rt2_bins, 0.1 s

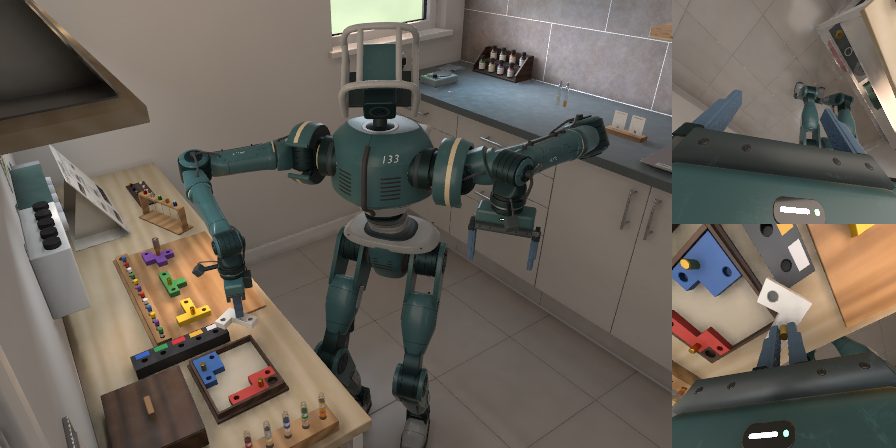R 444 -247 107, -1 -1 -100, -81 -59 1, 12. L 345 380 355, 0 0 -100, 0 -100 0, 110. Base. Camera 1339 466 1013, -78 -36 -51, -40 92 -4

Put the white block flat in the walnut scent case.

0 136 138 127 128 128 105 255 128 128 128 128 128 128 0 128 128 128
